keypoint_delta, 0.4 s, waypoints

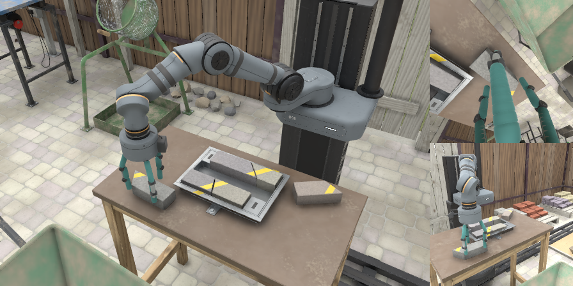R -213 806 817, 0 100 0, -55 0 -83, 96. Camera 853, -1 62 78, 100 2 0

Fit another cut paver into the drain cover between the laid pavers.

R500500500486501478512501521
